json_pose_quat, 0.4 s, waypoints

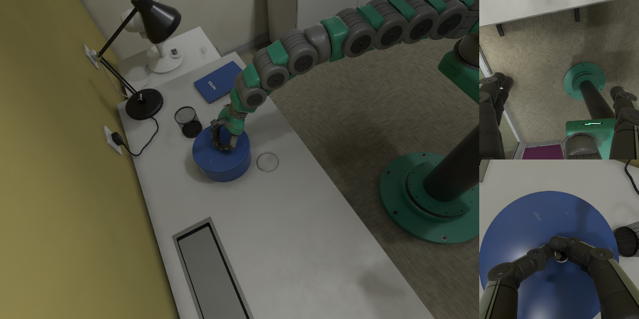R 995 -277 108, 56 -4 -83, 26 -94 22, 3, tips 0 -13 144, 12 -3 142, -12 17 147. L 514 284 347, 0 0 -100, -14 -99 0, 126, tips 0 75 145, 12 -74 147, -12 -74 147. Camera 996 252 854, -5 -51 -86, -93 35 -15
{"right": {"position": [0.995, -0.277, 0.108], "rotation": [0.070, 0.942, 0.161, 0.287], "gripper": 0.003, "thumb": [0.000, -0.013, 0.144], "index": [0.012, -0.003, 0.142], "middle": [-0.012, 0.017, 0.147]}, "left": {"position": [0.514, 0.284, 0.347], "rotation": [0.000, 0.998, -0.070, 0.000], "gripper": 0.126, "thumb": [0.000, 0.075, 0.145], "index": [0.012, -0.074, 0.147], "middle": [-0.012, -0.074, 0.147]}}

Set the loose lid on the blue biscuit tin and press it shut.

{"right": {"position": [0.995, -0.277, 0.109], "rotation": [0.067, 0.943, 0.161, 0.285], "gripper": 0.008, "thumb": [0.000, -0.016, 0.144], "index": [0.012, -0.001, 0.143], "middle": [-0.012, 0.020, 0.147]}}
